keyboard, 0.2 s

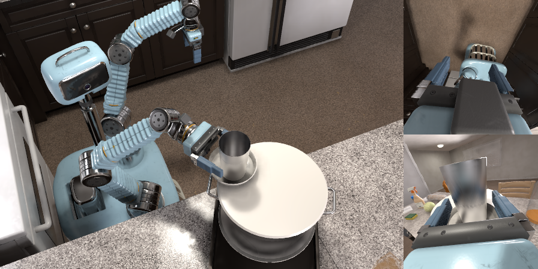R 46 995 653, 79 -4 -61, -61 -1 -79, 94. L -74 1263 1342, 0 100 0, 37 0 -93, 94. Camera 2223, -2 81 59, 100 3 0

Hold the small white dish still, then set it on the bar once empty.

R> a29 r1 w23
